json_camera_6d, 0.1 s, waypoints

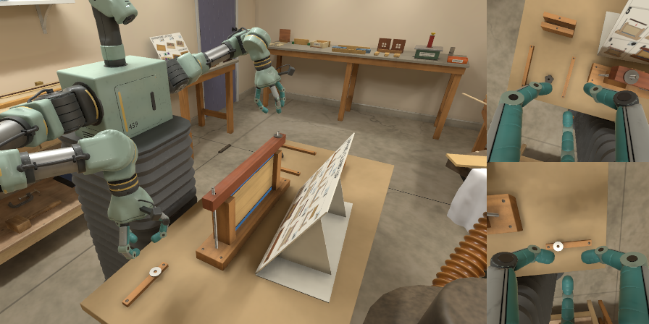R -235 195 699, 10 91 40, -91 25 -34, 44, tips 0 -30 133, 26 15 133, -26 15 133. L 118 -203 1118, 31 85 43, 24 37 -90, 57, tips 0 36 147, 32 -18 147, -31 -18 147. Base. Camera 651, 0 -87 -50
{"right": {"position": [-0.235, 0.195, 0.699], "rotation": [0.413, 0.325, -0.851, -0.905, 0.252, -0.343], "gripper": 0.044, "thumb": [0.000, -0.030, 0.133], "index": [0.026, 0.015, 0.133], "middle": [-0.026, 0.015, 0.133]}, "left": {"position": [0.118, -0.203, 1.118], "rotation": [0.921, -0.378, 0.092, 0.241, 0.369, -0.898], "gripper": 0.057, "thumb": [0.000, 0.036, 0.147], "index": [0.032, -0.018, 0.147], "middle": [-0.031, -0.018, 0.147]}, "base": [0.000, 0.000, 0.000]}

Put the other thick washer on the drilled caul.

{"right": {"position": [-0.233, 0.239, 0.751], "rotation": [0.463, 0.377, -0.802, -0.884, 0.257, -0.390], "gripper": 0.044, "thumb": [0.000, -0.030, 0.133], "index": [0.026, 0.015, 0.133], "middle": [-0.026, 0.015, 0.133]}, "left": {"position": [0.117, -0.203, 1.117], "rotation": [0.923, -0.370, 0.102, 0.247, 0.369, -0.896], "gripper": 0.056, "thumb": [0.000, 0.036, 0.147], "index": [0.032, -0.019, 0.147], "middle": [-0.032, -0.019, 0.147]}, "base": [0.000, 0.000, 0.000]}
